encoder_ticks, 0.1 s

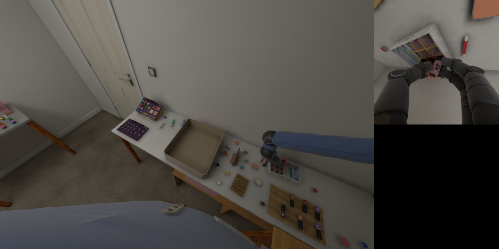R joints 77 42 -121 98 -73 -50 100, 714 -461 79, 32 -54 -78, 61 75 -26, 20, tips 0 -22 177, 15 19 178, -15 21 178. Torso joints 935. Base. Camera 131 17 967, 61 22 -76, 33 -95 -1
2919,2526,672,3160,1215,1484,3187,20,0,-22,177,15,19,178,-15,21,178,935,0,0,2048

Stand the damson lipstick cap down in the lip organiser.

2925,2530,676,3170,1203,1486,3193,20,0,-22,177,15,20,178,-15,21,178,935,0,0,2048
